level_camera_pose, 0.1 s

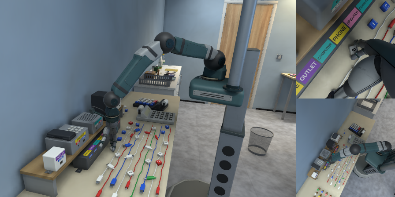R -173 516 764, -16 80 -58, 20 60 77, 96, tips 20 -13 123, 26 141 101, 5 113 124. Base. Camera 1373, 2 32 95, 100 -5 0
R457629441484580442520560577096t500500500i500500500m500500500 B500500500

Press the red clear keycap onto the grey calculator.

R455629441479580444528560575096i500504495
